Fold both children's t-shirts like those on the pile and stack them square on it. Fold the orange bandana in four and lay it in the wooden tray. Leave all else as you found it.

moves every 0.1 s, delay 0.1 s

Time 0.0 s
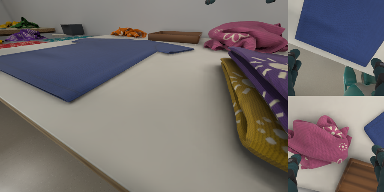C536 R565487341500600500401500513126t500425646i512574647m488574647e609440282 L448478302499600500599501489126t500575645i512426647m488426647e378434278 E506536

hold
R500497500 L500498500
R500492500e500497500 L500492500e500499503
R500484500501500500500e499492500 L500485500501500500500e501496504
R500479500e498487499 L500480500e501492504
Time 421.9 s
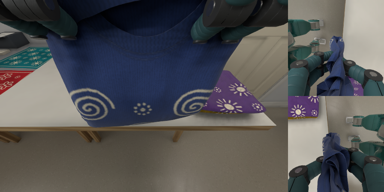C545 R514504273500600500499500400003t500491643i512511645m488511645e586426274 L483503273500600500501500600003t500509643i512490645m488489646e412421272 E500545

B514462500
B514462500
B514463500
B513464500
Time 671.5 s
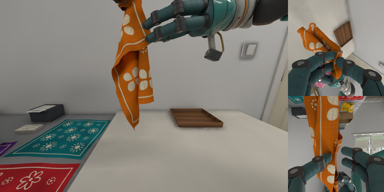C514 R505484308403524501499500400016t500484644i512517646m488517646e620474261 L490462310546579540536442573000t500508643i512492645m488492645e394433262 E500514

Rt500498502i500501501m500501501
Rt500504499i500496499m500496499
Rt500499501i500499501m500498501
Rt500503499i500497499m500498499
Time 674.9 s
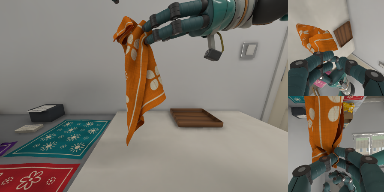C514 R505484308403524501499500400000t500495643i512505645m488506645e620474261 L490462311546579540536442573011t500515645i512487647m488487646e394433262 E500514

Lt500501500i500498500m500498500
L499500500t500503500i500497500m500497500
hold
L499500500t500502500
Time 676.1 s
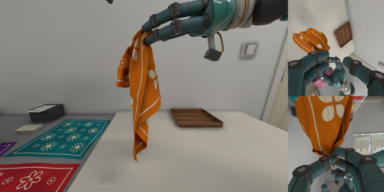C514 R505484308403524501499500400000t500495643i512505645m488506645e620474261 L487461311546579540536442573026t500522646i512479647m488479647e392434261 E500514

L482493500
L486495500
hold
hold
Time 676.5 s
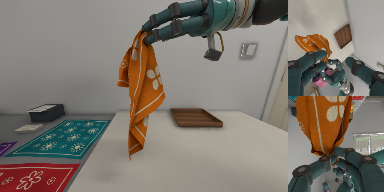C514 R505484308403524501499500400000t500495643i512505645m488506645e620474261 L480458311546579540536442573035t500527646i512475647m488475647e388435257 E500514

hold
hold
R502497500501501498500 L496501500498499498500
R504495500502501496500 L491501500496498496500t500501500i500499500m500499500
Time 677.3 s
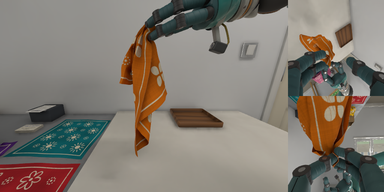C514 R507481308405530503497502400000t500495643i512505645m488506645e621468260 L476459311550578537531444577037t500528646i512473647m488474647e384437255 E500514

R505492500503502494500 L489507500495497494500e490505490
R505491500502502493500 L488509500494497493500i500499500m500498500
R505491499502501493500 L488510500494497493500i500499500
R505490499503501493500 L488512500494497493500t500501500i500498500
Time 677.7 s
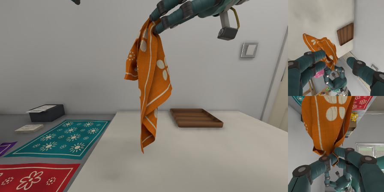C514 R509477308409540508494506400000t500495643i512505645m488506645e621459257 L470463310557576532521449584039t500529646i512473647m488472647e379441250 E500514

R505489500503502492500 L489513500493497493500
R506489500503503492500 L490515500492497492500t500502500m500499500
R506489500503503492500 L492517500492496491500
R505488499503502491500 L493518499492496491500t500502500i500498500m500498500
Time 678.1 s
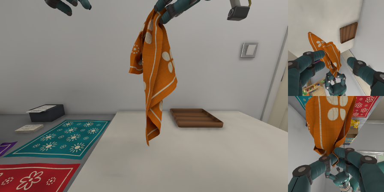C514 R512473308414550513492512401000t500495643i512504645m488506645e621452255 L466469310564572526511457590042t500530646i512471647m488471647e374446246 E500514

R505488500503503491500e496479495 L495519499492497491500
R504488500504503491500 L497521500492498491500t500502500m500498500
R504488499504503491500 L499524500492500492500
R504487499504503491500 L499525500492501492500t500502500i500498500m500498500
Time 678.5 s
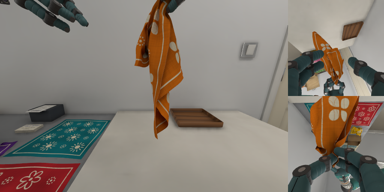C514 R514468308421559518490517402000t500495643i512504645m488506645e620445254 L465476310572567521503467594045t500532646i512470647m488470647e372449244 E500514

R504489500503502492500 L500529500492501492500
R503489500503502492500t500510496 L500531499493501492500m500498500e497512501
R503490500503502492500 L500532499493501492500e498511502
R502490500504503493500 L500532499493500493500t500502500i500498500m500498500e498514503
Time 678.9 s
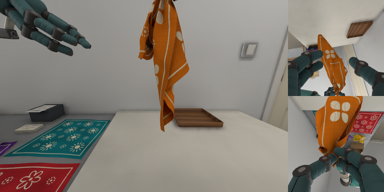C514 R516463308430567524489523403000t500495644i512504645m488506645e617439253 L465488310580559512501478598048t500533646i512468647m488468647e370455245 E500514

R502491500503503493500t500510495i500492496m500491496 L501533499493500493500
R502490500503502494500 L501531500494501494500
R502492500503502494500 L501530500495501494500
R502493500503502494500 L502529499495500495500t500501500i500499500m500499500
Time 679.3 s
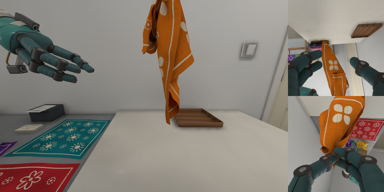C514 R517458308439573531488530405000t500496644i512504645m488506646e614434252 L465503309586550505501490599051t500535646i512467647m488467647e370464248 E500514

R501493500502501495500 L502528499495500495500
R501494500502501496500 L502526499495501495500t500501500i500498500m500498500
R501494500502502496500 L502525499496501496500t500501500i500499500m500499500
R501494500502502496500 L502523499497500497500
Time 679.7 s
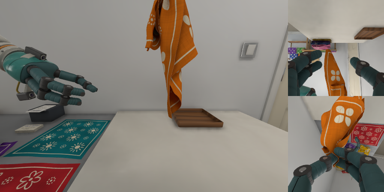C514 R518456308445576534488534407000t500496644i512504645m488506645e613431252 L466514309590544501501497600053t500535646i512466647m488466647e371471250 E500514

L502514499498500498500
R500499500500500499500 L501504500
hold
hold
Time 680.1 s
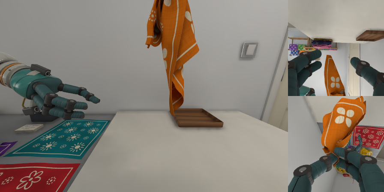C514 R518454308449578536488536407000t500496644i512504645m488506645e611430252 L467520309591541499501500600054t500536646i512465647m488465647e371475251 E500514

hold
hold
R499501499501498499500 L501498500
R500501500502496498500 L501497500
R500500500502495497500 L501496499500500499500
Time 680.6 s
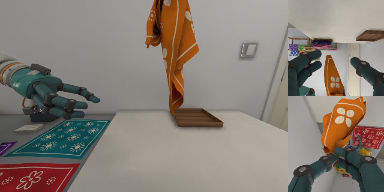C514 R518455308449578536490536407000t500496644i512504645m488506645e611430253 L467519309591541499501500600054t500536646i512465647m488465647e371475251 E500514

R500500500502496497500 L502496499
R499500500502496498500 L502496500
R500500500503495498500 L502496500
R501501501503495497500 L502496499
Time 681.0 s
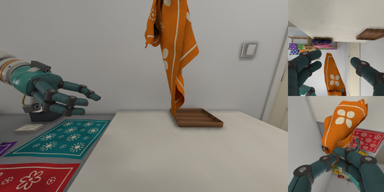C514 R518455308449579535497539408000t500496644i512504645m488506645e611430253 L468518309592540499501500600054t500536646i512465647m488465647e371475251 E500514

R500501501502495496500 L502496499
R499500500502495496500 L502495500500500499500
R500500500503494497500 L502495500
R500500500503494497500 L502495499
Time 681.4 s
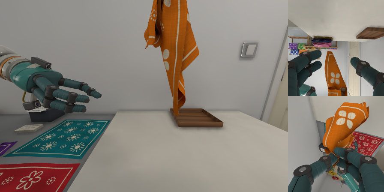C514 R518455308451580534508543410000t500496644i512504645m488506645e610430255 L469515308592539499501500600054t500536646i512465647m488465647e371474251 E500514

R500500500503494496500 L502494499t500499500i500501500m500501500
R499500499504493496500i500492497 L502494500500500499500
R499500500504493496500 L502494500
R500501500503493496500 L503494499
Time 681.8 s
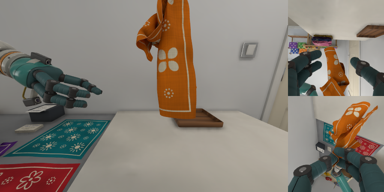C514 R518455308452581533518547413000t500496644i512504645m488506645e609430255 L470513308592539499501500600053t500535646i512466647m488466647e371473251 E500514

R500501500503493496500 L503493499500500499500
R500501500504493495500 L503493499
R500500500504492495500 L503493499
R500500500504492495500 L503493500500500499500
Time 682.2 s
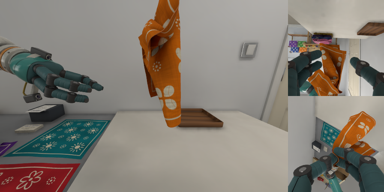C514 R518456308454583533531549419000t500496644i512504645m488506645e608430256 L471510308593538499501500600052t500535646i512466647m488466647e371472251 E500514

R500501500504492495500 L503493500
R499500500505491495500 L503492499500500499500
R499500500505491495500 L503492499t500499500i500501500m500501500
R500501500504492495500 L503492499500500499500e501494501
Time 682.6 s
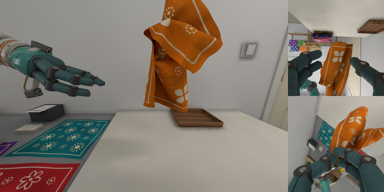C514 R518456308456584532545551427000t500496644i512504645m488506645e607430258 L472507307593537499501500600052t500535646i512466647m488466647e371471251 E500514

R500501500504492495500e496497501 L503492499
R500501500504491495500 L503492500
R499500500505491495500 L503493500500500499500
R500502501504491494500 L503494499
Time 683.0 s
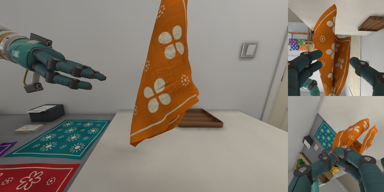C514 R518456308459585532558552437000t500496644i512503645m488506645e606430258 L474504307593536499501500600051t500534646i512467647m488467647e372469251 E500514

R500501500504491494500 L503492499500500499500
R500500500505492495500 L503492499
R499500500505492495500 L503492499500500499500
R499500499504492495500 L503492499
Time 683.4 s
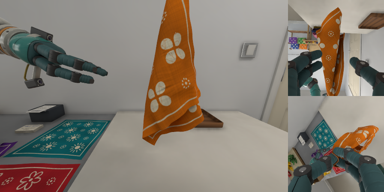C514 R518457308462586533570550449000t500496644i512503645m488506645e604430259 L475501306594535499501500600051t500534646i512467647m488467647e372468251 E500514

R500500500504492496500 L503493500500500499500
R500501500504492496500 L503493500
R500501500503492495500 L503494499500500499500t500498500i500501500m500501500
R500500500503493495500 L503494499t500499500
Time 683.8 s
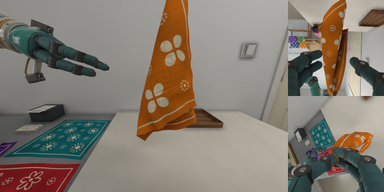C514 R518457308464587534579548462000t500496644i512503645m488506645e604430260 L476497306594534499501500600051t500534646i512467647m488467647e372468251 E500514

R500500500504494496500 L502494499
R500501500504493496500 L502494499
R500501500503493496500 L502494500500500499500
R499500500503494497500 L502495500
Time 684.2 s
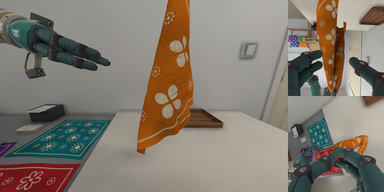C514 R518457308467588535587543475000t500496644i512503645m488506645e602430261 L477494306594533499501500600049t500534646i512467647m488467647e372467251 E500514

R499500500503495497500 L502495500t500499500i500501500m500501500
R500500500503495497500 L502495499
R500500500502495497500 L502495499500500499500
R500501499502495497500 L502496500
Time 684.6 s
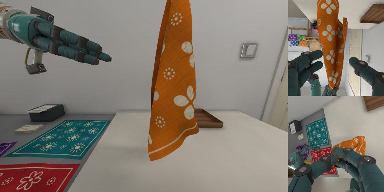C514 R518457308468588536590540483000t500496644i512503645m488506645e602430261 L478492305595532499501500600048t500533646i512468647m488468647e372466251 E500514

R500501500502495497500 L502496500
R500500500503495497500 L502496500
R500500500503495497500i500493497 L501496499
R500500499502496497500e499496498 L501496499
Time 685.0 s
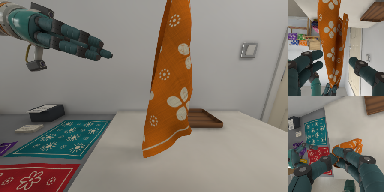C514 R518458308469588536593536491000t500496644i512503645m488506645e602430261 L479490305595532499501500600048t500533646i512468647m488468647e372466251 E500514

R500500500502496498500 L502496500500500499500
R500500500
hold
hold
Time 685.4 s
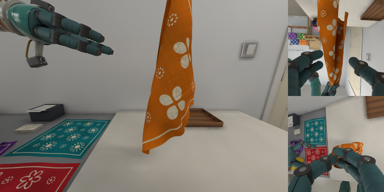C514 R518457308470588537594534497000t500496644i512502645m488505645e602428261 L480488305595531499501500600048t500533646i512468647m488468647e372465252 E500514

hold
R500501500500500499500 L500500500
hold
hold
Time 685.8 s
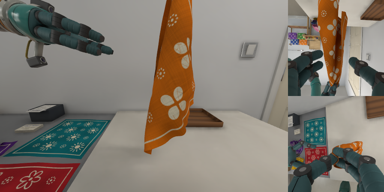C514 R518457308470588537594533497000t500496644i512502645m488505645e601428261 L480488305595531499501500600048t500533646i512468647m488468647e372465252 E500514

hold
hold
hold
hold
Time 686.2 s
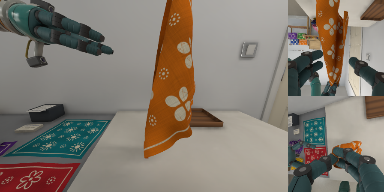C514 R518457308471588537594533497000t500496644i512502645m488505645e601428261 L480488305595531499501500600048t500533646i512468647m488468647e372465252 E500514

hold
hold
L499510502500500501500
L499521505
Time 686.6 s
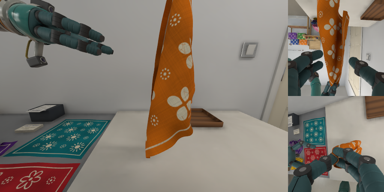C514 R518457308471588537594533497000t500496644i512502645m488505645e601428261 L480489305595531499501500600048t500533646i512468647m488468647e372466252 E500514

L499529507500500502500
L498534508
R500499500 L498538509500500502500
L498541509500500503500
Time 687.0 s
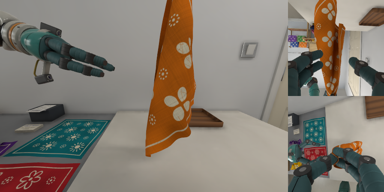C514 R518457308471588537594533497000t500496644i512502645m488505645e601428261 L479502309594533499501500600048t500533646i512468647m488468647e374472255 E500514

L498539508500500503500e506513509
L499535508500500503500t500501500i500499500m500499500e506512508
L499529507e506513506
L499524505500500502500
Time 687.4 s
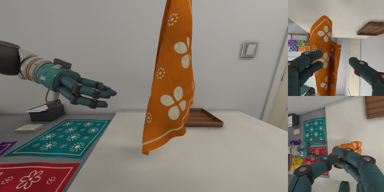C514 R518457308471588537594533497000t500496644i512502645m488505645e601428261 L479519313593537499501500600048t500533646i512468647m488468647e377479259 E500514

L499514503
hold
hold
hold
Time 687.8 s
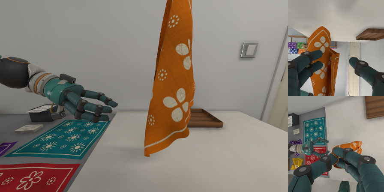C514 R518458308471588537594533497000t500496644i512502645m488505645e601428261 L478524314593538499501500600049t500533646i512467647m488467647e377481259 E500514

hold
hold
hold
hold
L506499500t500499500i500501500m500501500
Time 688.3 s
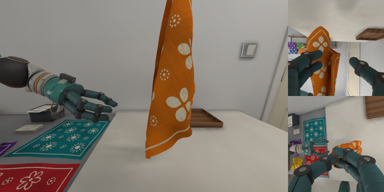C514 R518457308471588537594533497000t500496644i512502645m488505645e601428261 L478524314593538499501500600049t500533646i512467647m488467647e377481259 E500514

L511498500500500499500t500495499i500504499m500504499
L516497500t500496500i500504500m500504500
L518496500500500499500t500496499i500503499m500503499
L521496499t500493498i500506499m500506499
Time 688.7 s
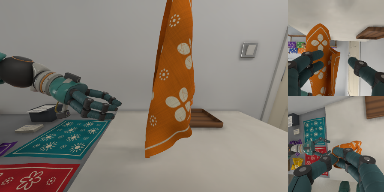C514 R518457308471588537594533497000t500496644i512502645m488505645e601428261 L483523314593537499501500600043t500530645i512470646m488470646e379481261 E500514

L522496499500500499500t500495500i500505500m500505500
L522496499
L519497500501499499500t500498501i500504501m500504501
L516497500t500496500i500504500m500504500
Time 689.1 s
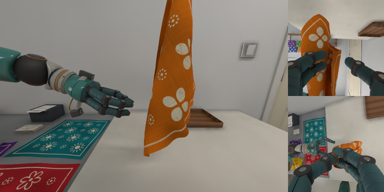C514 R518457308471588537594533497000t500496644i512502645m488505645e601428261 L492521313593536498501501600033t500525645i512475646m488475646e383482265 E500514

L513497499500500499500t500499500i500501500m500501500
L508498499t500495499i500504499m500504499
Lt500498500i500502500m500502500
Lt500494499i500505499m500505499
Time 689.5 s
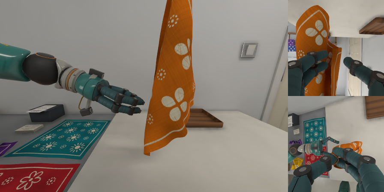C514 R518457308471588537594533497000t500496644i512502645m488505645e601428261 L498520313594535499501500600026t500521645i512479646m488479646e386482268 E500514

Lt500501501i500501501m500501501
hold
hold
hold
hold
